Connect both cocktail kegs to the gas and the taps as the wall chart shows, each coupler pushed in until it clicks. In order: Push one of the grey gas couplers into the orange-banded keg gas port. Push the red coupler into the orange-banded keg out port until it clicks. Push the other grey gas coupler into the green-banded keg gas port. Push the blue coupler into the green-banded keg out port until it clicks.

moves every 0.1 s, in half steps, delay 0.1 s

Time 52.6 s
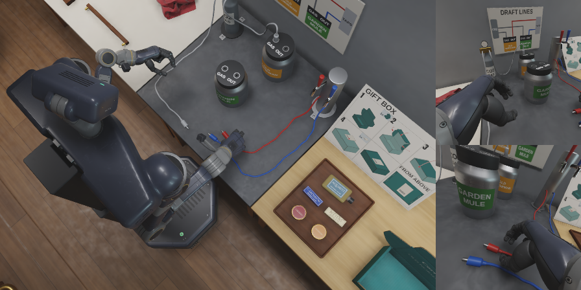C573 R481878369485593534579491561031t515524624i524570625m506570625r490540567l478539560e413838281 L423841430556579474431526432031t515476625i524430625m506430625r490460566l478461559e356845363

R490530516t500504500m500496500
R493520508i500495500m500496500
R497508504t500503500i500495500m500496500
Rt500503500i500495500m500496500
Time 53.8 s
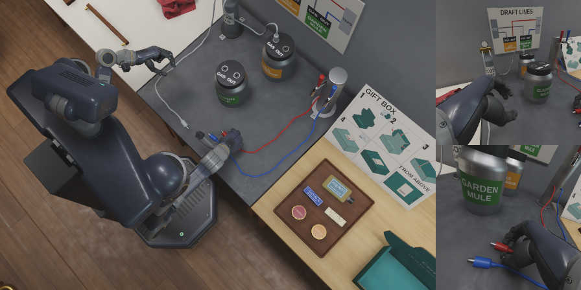C573 R479884373485593533579491561016t515528624i524561625m507558625r490540567l478539560e414839282 L423841430556579474431526432031t515476625i524430625m506430625r490460566l478461559e356845363

R496506497m499495500
Rt500502500m499499500
Rt501513497i499496499m499496498r500500498l500500498
Rt502524493i498491497m499491495r500500497l501500497
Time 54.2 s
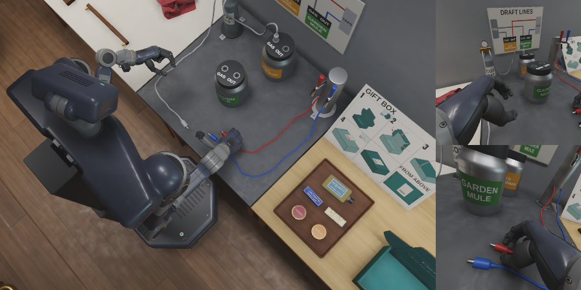C573 R479884374485593533579491561017t515527625i524561625m506556626r490540567l478539560e414839282 L423841430556579474431526432031t515476625i524430625m506430625r490460566l478461559e356845363

Rt503528489i498487496m499487493
Rt502525490m499486493r500500497l501501497
Ri498487495m499485492r500500497
Rl500500498
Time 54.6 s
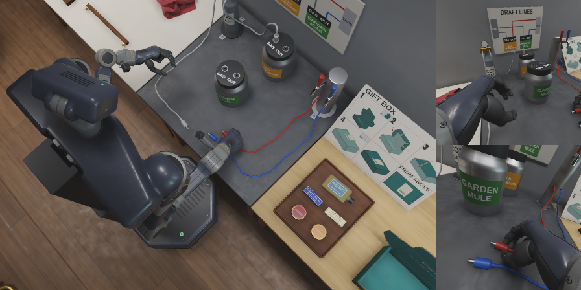C573 R479884374485593533579491561010t516533624i524560625m506557625r490540563l479540557e414839282 L423841431556579474431526432031t515476625i524430625m506430625r490460566l478461559e356845363

Rr500500497l500500498
R497504495l500500498
R497496495497498499500
R498484496499498498500r500501497l500501498
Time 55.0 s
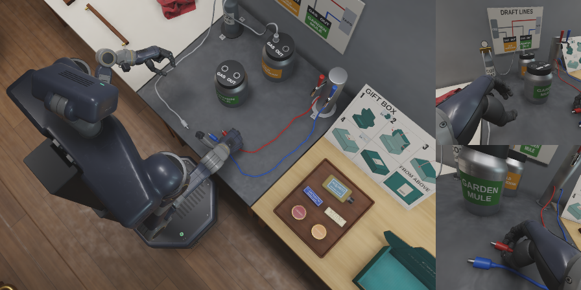C573 R479884373485593533579491561010t516533624i523559625m505556625r490540560l479540554e414839282 L423841431556579474431526432031t515476625i524430625m506430625r490460566l478461559e356845363

R499460498499494494500t501521492i498489496m500487494l500501498
R502438499499490489500t500517494i499492497m500490495l500501498
R510418497498484483500r500501499
R519406498498480477500l500501499
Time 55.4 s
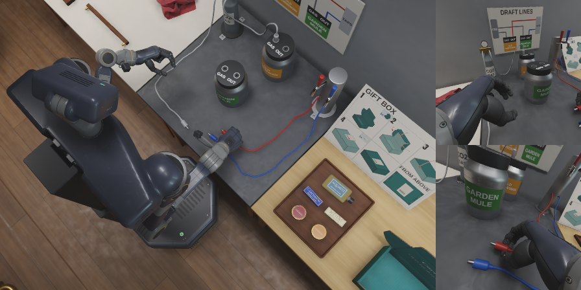C573 R479876373488594532575488565010t515532624i523559625m506556625r490541557l478541552e414838282 L423841430556579474431526432031t515476625i524430625m506430625r490460566l478461559e356845363

R527398496499474470500r500501499
R531394496497470466500
R535392494496468464500
R536394496498468463500t501520493i498490497m500488494r499501499
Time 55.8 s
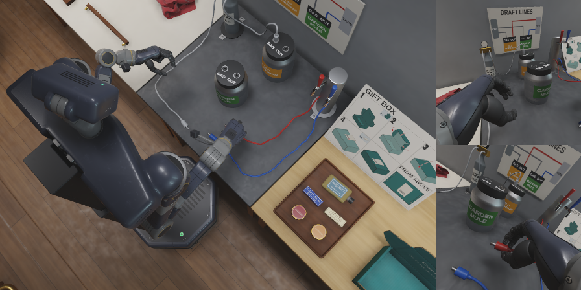C573 R485855372503596529558475578010t515532624i524559624m506556625r490542556l478542551e420842285 L423840430556579474431526432031t515476625i524430625m506430625r490460566l478461559e356845363

R535402508498468463500t501523491i498489496m499487493
R535412523496468464500t501525490i498488496m499486493
R535426545496468464500t500518494i498492497m499489495r500501500
R536440565498468463500t500517494m500490495
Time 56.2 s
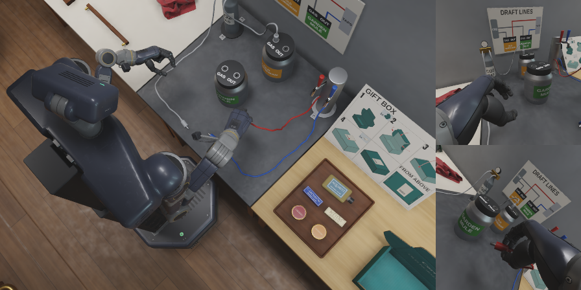C573 R494833374522593530529465589010t515532624i524559625m505556625r490543556l478542551e435848301 L423840430556579475431526432031t515476625i524430625m506430625r490460566l478461559e356845363

R535450581497468461500
R534454590497468461500t500520493i499490496m499488494
R534458594498470463500t501523492i499489496
R535458596498470463500t501525490i498488495m499486492
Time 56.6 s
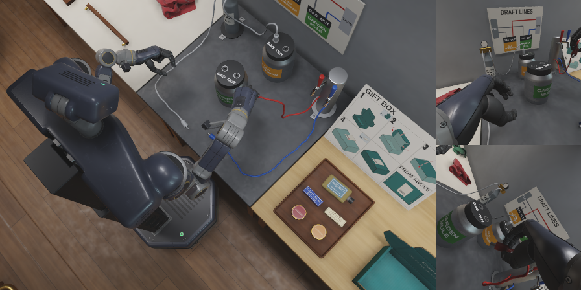C573 R503821392539585535496464593010t515532624i523559625m506556625r490543556l478542551e451847320 L424841431556579474431526432031t515476625i524430625m506430625r490460566l478461559e356845363

R537458595498468463500
R538460593498468463500
R540468587499470465500t504527489m502486493
R543480584500472467500
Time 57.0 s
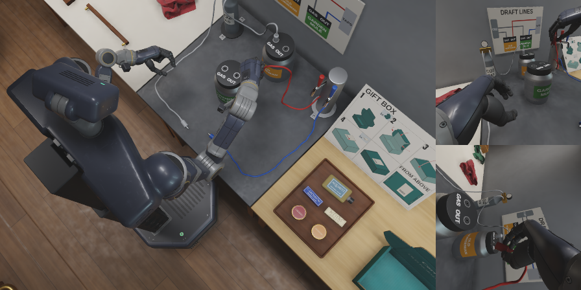C573 R511812413552574543465472589010t514532624i522559625m503555625r490543556l478542551e465840335 L424841431556579474431526432031t515476625i524430625m506430625r490460566l478461559e356845363

R547498575501474471500
R553514568501478475500
R558530561500482478500
R559538554499484480500
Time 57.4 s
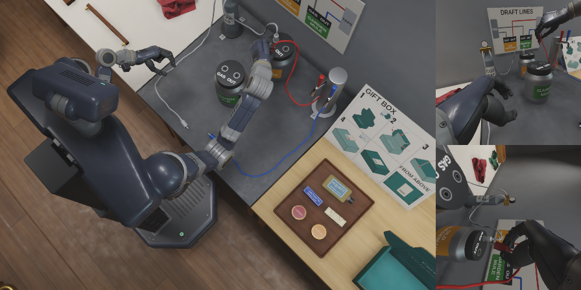C573 R522810431557562554443483580010t517532624i523559624m510556626r490543556l478542551e473833342 L423841431556579474431526432031t515476625i524430625m506430625r490460566l478461559e356845363

R553542546499486485500
R543542539501490488500
R531540527500494491500
R520532515500496496500
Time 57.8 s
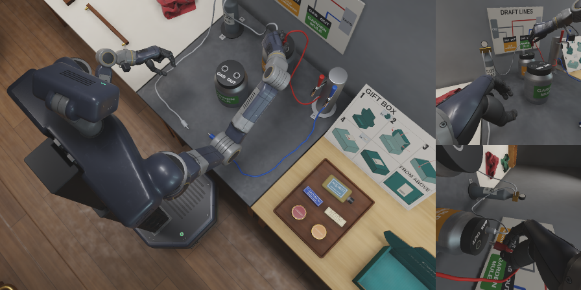C573 R533819443559555559433492574010t517532624i523559624m510556626r490543556l478542551e479827345 L424841431556579474431526432031t515476625i524430625m506430625r490460566l478461559e356845363

R510522506501498497500t500524491i499489497m496487494
R503512501t500520494i499492498m496490495
R500506500
Ri498491497
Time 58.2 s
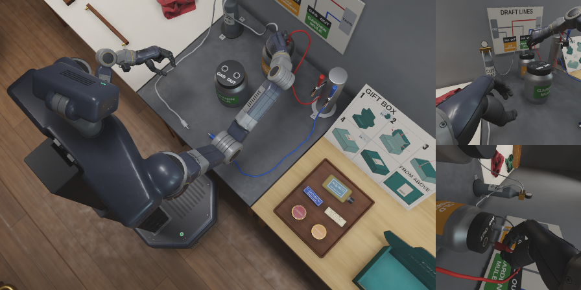C573 R536824445559554560432494573010t517532624i524559625m508556626r490543556l478542551e480827345 L424841431556579474431526432031t515476625i524430625m506430625r490460566l478461559e356845363

Rt500519493i498490496
hold
R498498496
R496500495505500496500
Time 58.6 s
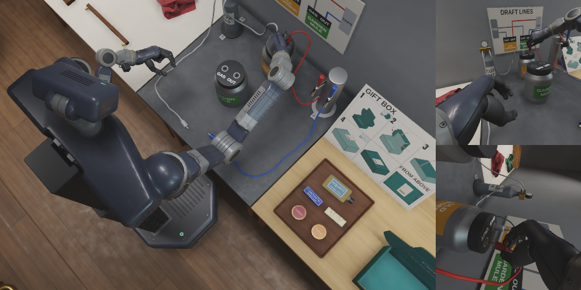C573 R537824446559554560432494573010t517532624i523559625m507556626r490543556l478542551e480827345 L424841431556579474431526432031t515476625i524430625m506430625r490460566l478461559e356845363

R495502494508500489500
R493504495512500483500
R491506495515500480500
R491508495515500480500
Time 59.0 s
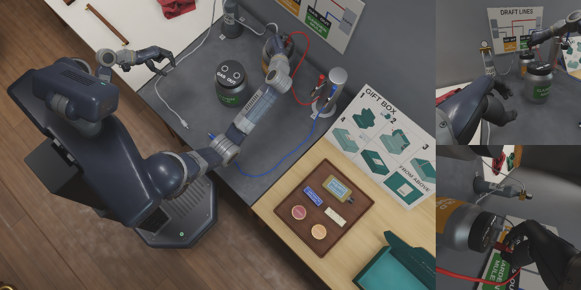C573 R536825445563546563431494572010t517532624i523559625m507556626r490543556l478542551e477830343 L424841431556579474431526432031t515476625i524430625m506430625r490460566l478461559e356845363

R494510496512500483500
R496510497506500490500
R498512496503500496500
R499518498503500501500
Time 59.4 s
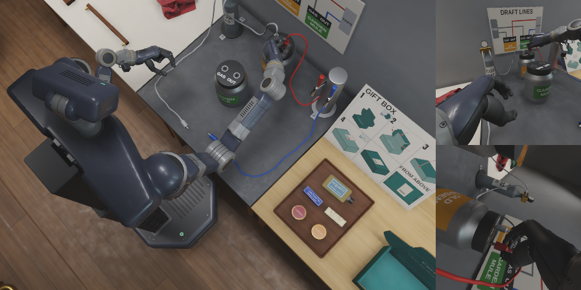C573 R535826445567533566431497572010t517532624i523559625m507556626r490543556l478542551e473834339 L423841431556579474431526432031t515476625i524430625m506430625r490460566l478461559e356845363

R501524497507500505500
R501528497512498512500t500521493i498489496
R503536496516498519500t502523491i498488496m499488494
R505544497519500522500t504526490i498487495m499486493
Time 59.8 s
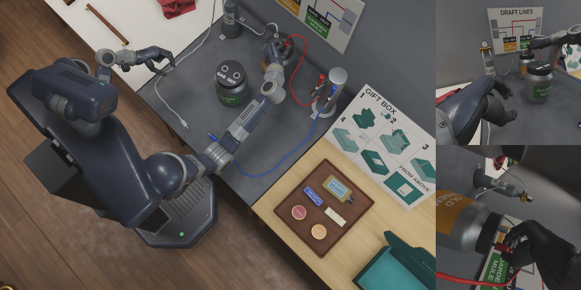C573 R535829445566531568431490571010t514532624i523559625m506557626r490543556l478542551e471836338 L423840430556579475431526432031t515476625i524430625m506430625r490460566l478461559e356845363

R505548497520500524500t505527489m499484492
R505552497515498522500i499488495
R507556497508498516500
R507554497501500511500
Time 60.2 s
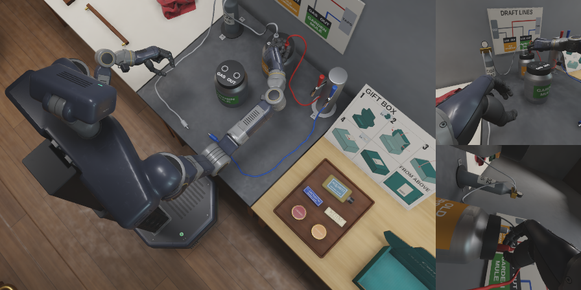C573 R535831444561528574433468567009t510535623i523559625m507560627r490543556l478542551e470837338 L423840430556579475432527432031t515476625i524430625m506430625r490460566l478461559e356845363

R504542500494500505500
R501530502481500493500
R495516504472500483500
R495508504472500483500
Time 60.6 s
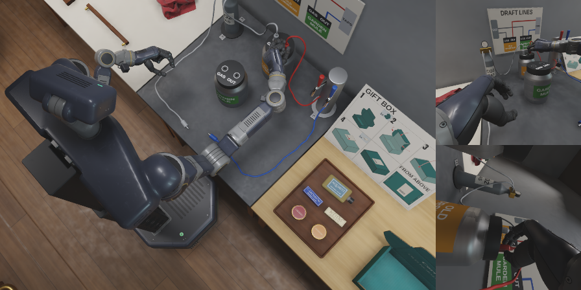C573 R535832444561528574433468567009t510536623i524559625m507561627r490543556l478542551e469837338 L423840430556579475432526432031t515476625i524430625m506430625r490460566l478461559e356845363

R496504502478500486500
R498506501486500494500
Rt503526489m498484492
hold
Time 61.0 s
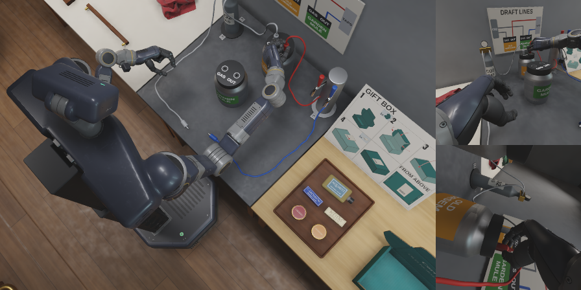C573 R535831444565531569431485571010t514534624i524559625m507558627r490543556l478542551e471836337 L424841431556579474431526432031t515476625i524430625m506430625r490460566l478461559e356845363

hold
R499506498t501513496i498494498m499492497 L500508491501502502500
R499504498t501500500i500499500m501500500 L501518479500502504500
R499502498t501498500i500501500m501501500 L503530465502502508500
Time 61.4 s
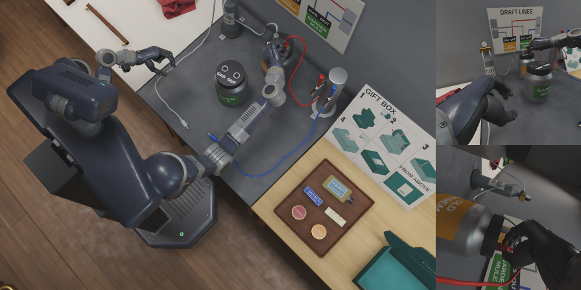C573 R535831444565532569431485571010t513534624i524559625m506558627r490543556l478542551e471836338 L423841430555579474431526433031t515476625i524430625m506430625r490460566l478461559e355845363

R498500496t501498500i501503500m501503500 L503544450503504512500
R497494493t500497500i500504500m500504500 L505558436503506516500
R491488486t500493500i500508500m500511499r500499502l500499501 L507568426504506518500
R481478478t501495500i499506500m499509498r500500504l501498505 L507572421505506520500
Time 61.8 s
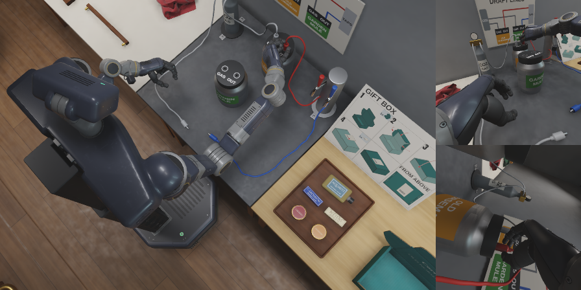C573 R535831444565533569431486571016t514531624i525562625m507562627r490543556l478542551e471836337 L424851420547584474427521435031t515476625i524430625m506430625r490460566l478461559e345839353

R472470469t501498500i499503500m499504499r500499505l500499503 L505572422505506520500
R465460459500502504500t501498500i500503500m499502499r500497505l501498505 L504562429503504516500
R462448454501504511500i500502500r500497504l500500503 L504552443504504513500
R459436447502506517500m500501500r500499504 L503536461503504510500
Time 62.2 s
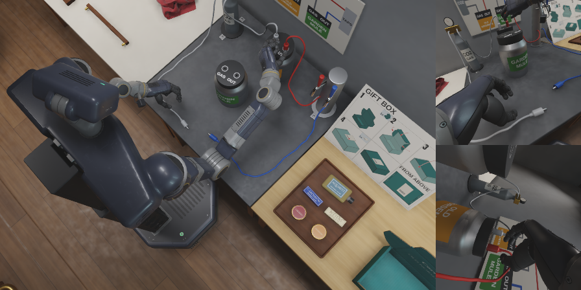C573 R529825438565533569432485572027t514526624i524568625m506569625r490541561l478540555e468839334 L425866404533591475422512439031t515476625i524430625m506430625r490460566l478461559e334829345

R455426439502510523500r500500502l500500502e481508493 L501522475501502506500
R455420435501510526500r500500502e487504500 L499510489
R456424437501510524500r500500502e498500505 L498502496
R465440450501508520500l501500501 L499500498
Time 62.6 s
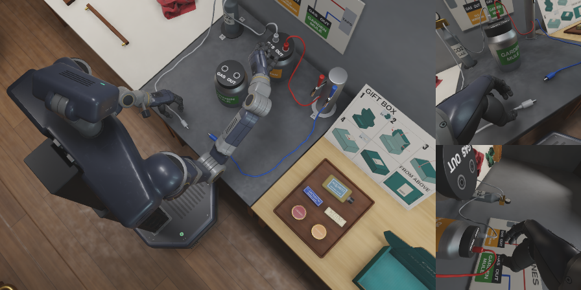C573 R520810425563543565440474575030t515524624i524569625m506570625r490540565l478540558e464841331 L426872398528593476420509440031t515476625i524430625m506430625r490460566l478461559e333826343

R475458467502506513500
R489478486501502506500
R496492495l500499501
hold
